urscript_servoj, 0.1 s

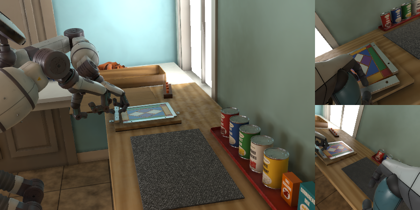R joints 147 105 -84 130 105 -75 15, 479 -441 221, -4 17 -98, 96 28 1, 18, tips 24 31 134, 25 86 135, 9 54 92. L joints 136 43 -105 135 51 -71 100, 610 12 39, 0 -17 -99, -100 7 -1, 5, tips 24 -39 133, 28 -74 136, 9 -55 79. Torso joints 291. Camera 448 -1509 641, 22 91 -35, 97 -26 -6
servoj([2.5657, 1.8367, -1.4635, 2.2660, 1.8264, -1.3152, 0.2542]) # right
rq_move(215) # right
set_thumb([0.024, 0.031, 0.134]) # right
set_index([0.025, 0.086, 0.135]) # right
set_middle([0.009, 0.054, 0.092]) # right
servoj([2.3815, 0.7520, -1.8388, 2.3512, 0.8872, -1.2417, 1.7495]) # left
rq_move(245) # left
set_thumb([0.024, -0.039, 0.133]) # left
set_index([0.028, -0.074, 0.136]) # left
set_middle([0.009, -0.055, 0.079]) # left
set_torso([0.291])

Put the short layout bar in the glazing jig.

rq_move(214) # right
set_middle([0.009, 0.054, 0.093]) # right
servoj([2.3798, 0.7520, -1.8382, 2.3499, 0.8898, -1.2416, 1.7527]) # left
rq_move(255) # left
set_thumb([0.025, -0.048, 0.130]) # left
set_index([0.028, -0.066, 0.132]) # left
